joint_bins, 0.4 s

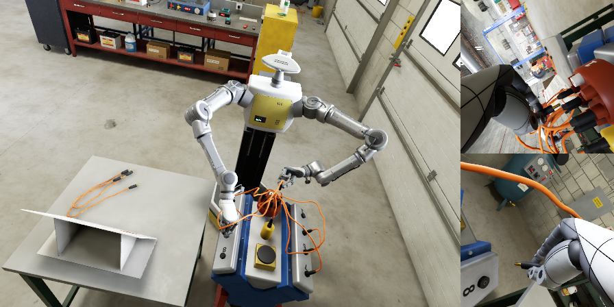R joints 93 43 -114 80 35 -28 76, 861 -140 177, 32 -15 -94, 87 44 23, 0, tips 17 39 133, 18 59 135, 7 49 68, -12 47 60. L joints 76 72 -118 120 -101 -40 87, 504 120 163, 89 -43 -15, 43 90 -3, 0, tips 17 -41 133, 18 -61 134, 7 -48 68, -11 -46 61. Torso joints 770. Base. Camera 1501 -185 1200, -75 0 -66, -12 98 14

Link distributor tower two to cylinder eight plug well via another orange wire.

79 125 165 104 57 130 147 0 128 128 128 128 128 128 128 128 128 128 128 128 127 127 128 127 127 126 127 0 128 128 128 128 128 128 128 128 128 128 128 128 128 128 128 128
